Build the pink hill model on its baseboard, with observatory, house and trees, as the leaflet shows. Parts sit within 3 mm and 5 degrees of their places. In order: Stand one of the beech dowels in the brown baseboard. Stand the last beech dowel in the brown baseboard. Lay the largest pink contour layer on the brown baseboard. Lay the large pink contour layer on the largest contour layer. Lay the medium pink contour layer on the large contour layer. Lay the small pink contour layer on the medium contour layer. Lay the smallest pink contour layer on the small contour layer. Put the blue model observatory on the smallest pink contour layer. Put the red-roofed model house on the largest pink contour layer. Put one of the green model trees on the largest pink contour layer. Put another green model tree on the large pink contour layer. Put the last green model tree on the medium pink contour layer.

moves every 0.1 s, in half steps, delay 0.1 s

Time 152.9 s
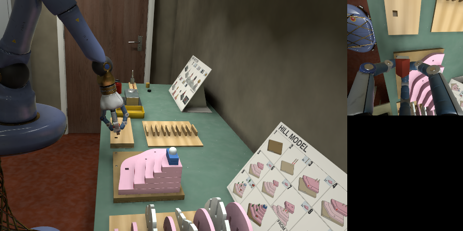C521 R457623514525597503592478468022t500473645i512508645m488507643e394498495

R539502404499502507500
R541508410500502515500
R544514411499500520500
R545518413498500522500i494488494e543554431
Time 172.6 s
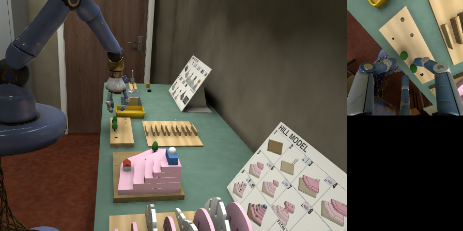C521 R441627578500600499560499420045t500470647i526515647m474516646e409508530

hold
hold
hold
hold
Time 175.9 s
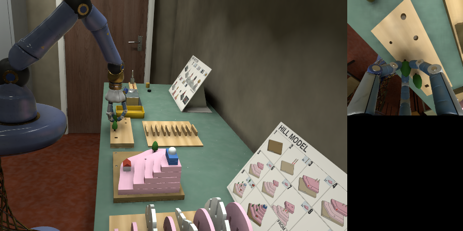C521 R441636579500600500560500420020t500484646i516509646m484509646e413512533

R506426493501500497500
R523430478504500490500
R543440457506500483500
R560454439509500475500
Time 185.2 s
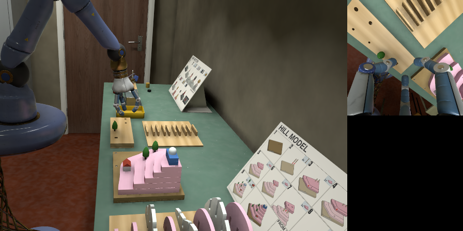C521 R455619557514599501546495411044t500470646i526515646m474515646e400500519

R434534550496504527500
R457538532499504518500e536524514
R480538515499502509500e532522509
R494526502501500504500
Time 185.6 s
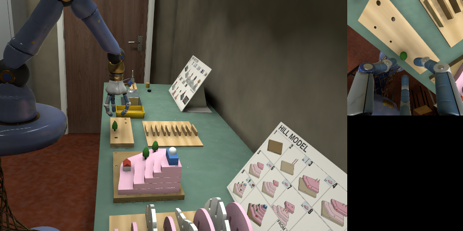C521 R445626564500600499544499410044t500470646i526515646m474515646e407504523

hold
hold
hold
hold
hold
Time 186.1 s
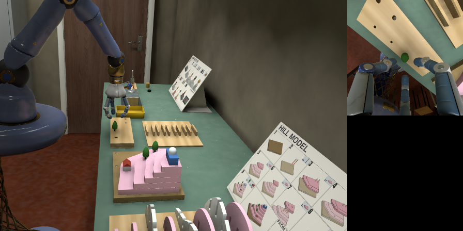C521 R445628564500600500545500411044t500470646i526515646m474515646e408505523

hold
R500518500i499500500
R500536500t500504499i495498499m505497499
R500544500t500501500i499500500m501499500
R499542498t500502500i498499500m503499500
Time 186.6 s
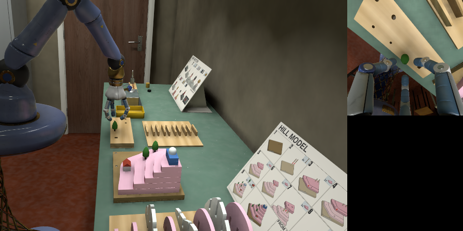C521 R445633564499600500545500411040t500472646i524514646m476514646e411508525

R499538498t500505499i493496498m507496498
R500532500t500501500i499499500m501499500
R500520500t500498501i502501501m498501501
hold
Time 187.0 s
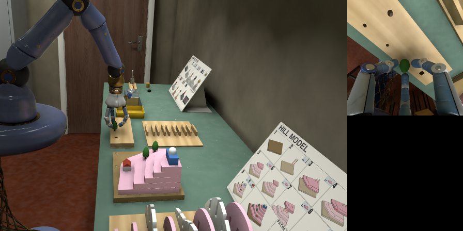C521 R444640564499600500545500411033t500475646i521512645m479512645e415511528

hold
Rt500502500i498499500m502499500
Rt500505500i496498500m504498500
Rt500505500
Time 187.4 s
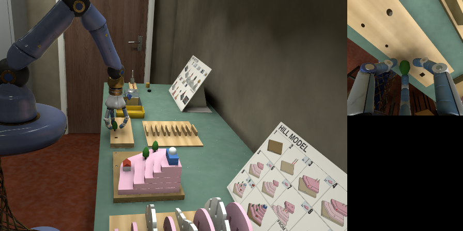C521 R444641564500600500545500411038t500473647i523513646m477513646e415511528

Rt500505500i496498500m504498500
Rt500505500i496498500m504498500
Rt500505500i496498500m504498500
Rt500505500i496498500m504497500
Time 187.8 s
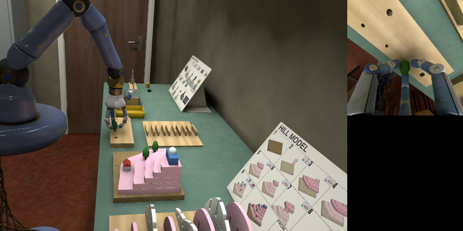C521 R444641564500600500545500411026t500480647i518511646m482511647e415511528

Rt500505500i496497500m504497500
Rt500502499i498499499m502499499
Rt500505497i493496496m507496496
Rt500509495i488493493m512493493
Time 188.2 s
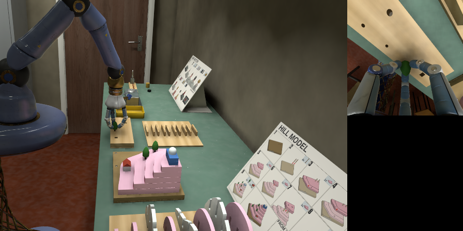C521 R444640564500600500545500411021t500482647i516510646m484510647e415511528

Rt500511495i487492493m514492493
hold
hold
R500478500
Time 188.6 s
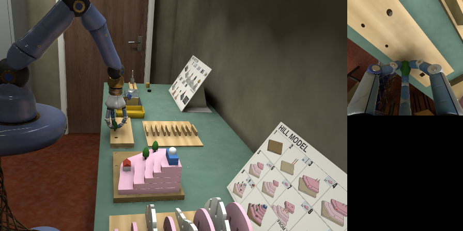C521 R444641564500600500545500411020t500483646i516509646m484509646e415511528

R500454500
R505434496499500498500
R513428490500498496500
R533432476504500488500
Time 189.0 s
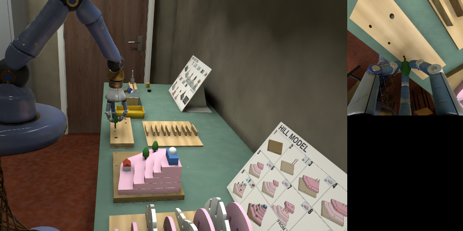C521 R446628563502600500545499411020t500483646i516509646m484509646e407505524

R555442459505500481500
R568450449505500474500
R573458447506500472500
R575460444507500474500e480486467
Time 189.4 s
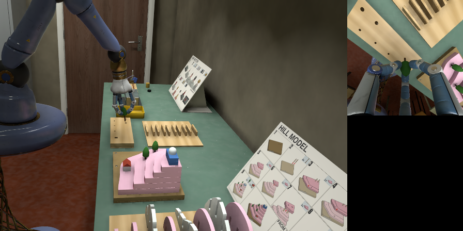C521 R459617554518598504545495411020t500483646i516509646m484509646e399499517

R577462439506500476500e488490466
R575468435503500481500e495496467
R572474432503500486500
R572480426
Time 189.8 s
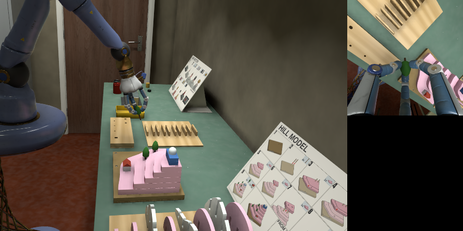C521 R475610540531595507544492410020t500483646i516509646m485509646e398499510

R569486420498500501500
R566494417497500508500
R561500415496500512500
R557506412494500517500
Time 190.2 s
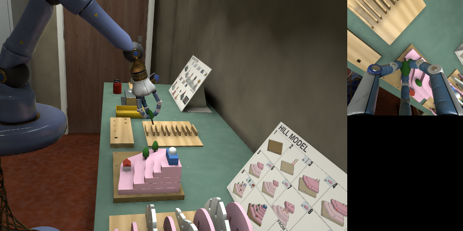C521 R489609523527596506544493411020t500483646i516509646m485509646e406503501

R557510410492502523500e563550458
R555512411493502525500i487494494m512492493
R554514409493500525500
R549520418493500525500
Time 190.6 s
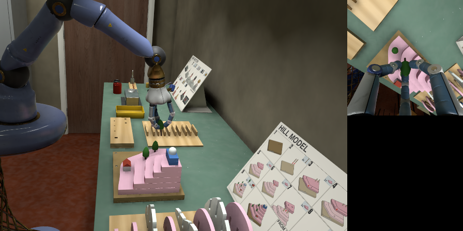C521 R500611503510600502545497411020t500483646i516509646m484509646e420516493

R543526429493500520500
R530534456494500513500
R511536480
R503524497
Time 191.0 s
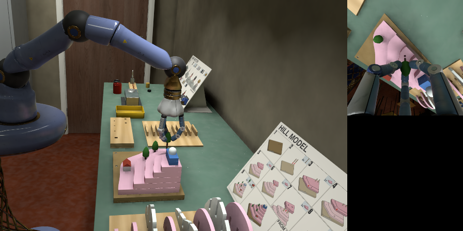C521 R505618493498600499545500411020t500483646i516510646m484509646e429528490

hold
hold
hold
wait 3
R498502501499500498500
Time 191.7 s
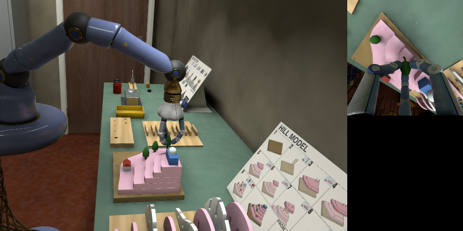C521 R505619493499600498545499411020t500483646i516510646m484509646e430528491

R494504500499500496500
R490506502499500496500
R494508500m513493493
R498510501
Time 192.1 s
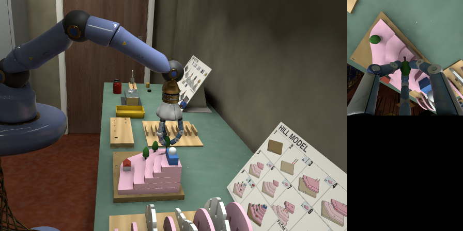C521 R504620493501600497545497411020t500483646i516510646m484509646e428526491

R500510500
R500510500
R500510500
R500512500499500498500
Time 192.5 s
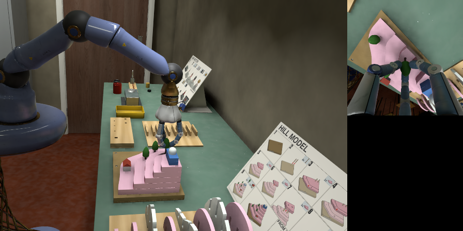C521 R504622493501600497545497411020t500483646i516510646m484509646e429527491

R500512500
R500510500
R500510500
R500508500
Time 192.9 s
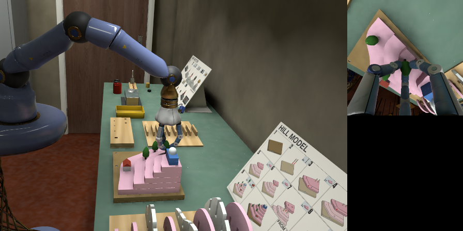C521 R504625493502600497545496411020t500483646i516510646m484509646e429528491

R500508500
R500506500
R500506500
R500506500
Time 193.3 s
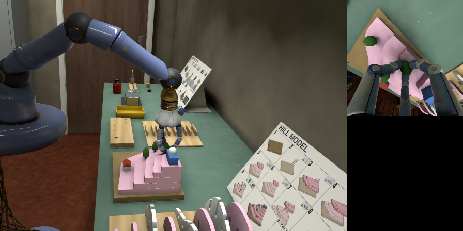C521 R504627493502600497545496411020t500483646i516510646m484509646e430528491

hold
hold
Rt500507497i491495496m510496496
Rt500502499i497498499m503499499
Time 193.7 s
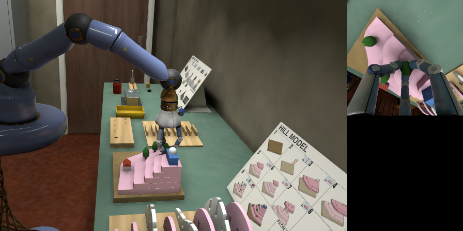C521 R504627493502600497545496411020t500483646i516510646m484509646e430529491

Rt500499500i501500500m499500500
Rt500498500i501501500m499500500
Rt500498500i501501500m499501500
Rt500498500i502501500m498501500
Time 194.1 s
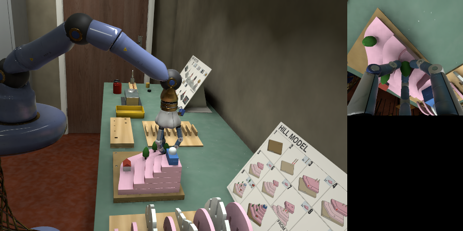C521 R504627493502600497545496411024t500481646i518511646m483510646e430529491

Rt500494500i505503500m495503500
Rt500494500
Rt500495500
Rm498501500
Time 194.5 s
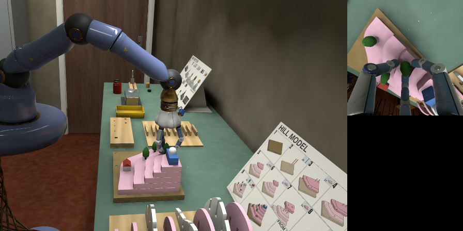C521 R504627493502600497545496411035t500475646i522513646m478513646e430529491

R498494501
R498476501
R500456500
R500440500
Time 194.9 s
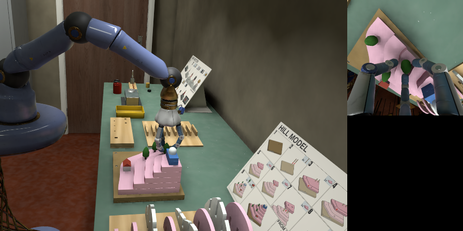C521 R504623493502600497545496411036t500474646i523513646m477513646e429526491

R497434499499502498500t500496500i503502500m497502500e480474497
R489430494499506492500t500490500i508504500m492505500
R477432486500508483500t500486500i513507500m488507500
R469440482500510474500t500483500i515508500m485509500
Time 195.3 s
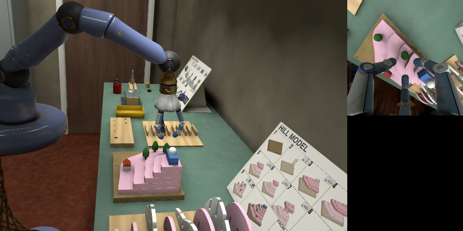C521 R502609492508600496542493410053t500465646i529517646m471517647e421517491

R465450477498512468500t500483500i516509500m484509500
R462458476498514468500t500482500i516509500m484509500
R461460477498514468500t500483500i516510500m484509500
R463460478498512468500t500483500i516510500m484509500
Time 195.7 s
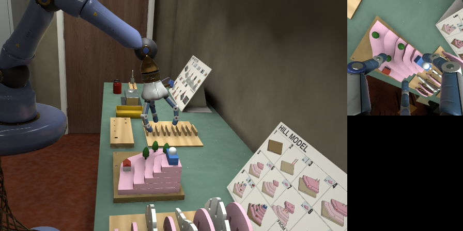C521 R495599487531595493530483406097t500443647i548528647m452528647e403503493

R463460478498512468500t500483500i516509500m484509500
R463462478499514470500t500481500i516509500m484509500
R465464482499512470500t500489500i512507499m487507499
R472472485499510477500t500495500
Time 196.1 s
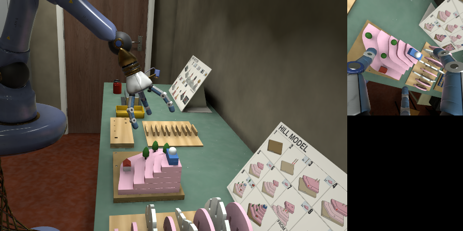C521 R488591482551585487516476404142t500420647i568540647m431539647e387495499

R481480490498506484500t500496500
R491490495499504492500t500498500
Ri501500500
hold
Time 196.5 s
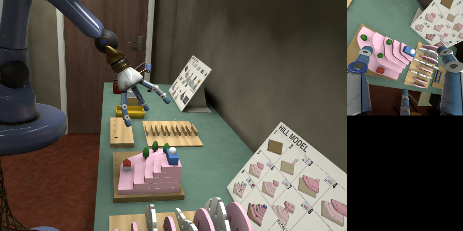C521 R486588481557581485511474404142t500418647i571541646m429541646e382493502

hold
hold
hold
hold
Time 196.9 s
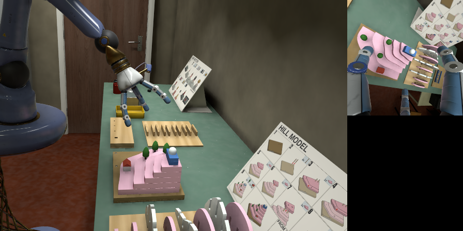C521 R486588481557581485511474404142t500419647i571541646m429541646e382493502

hold
hold
hold
hold
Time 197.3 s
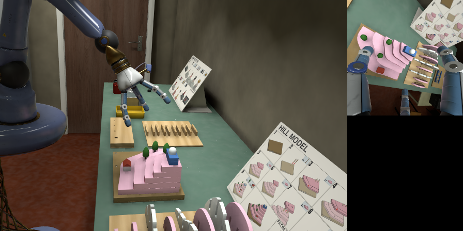C521 R486588481557581485511474404142t500419647i571541646m429541646e382493502

done
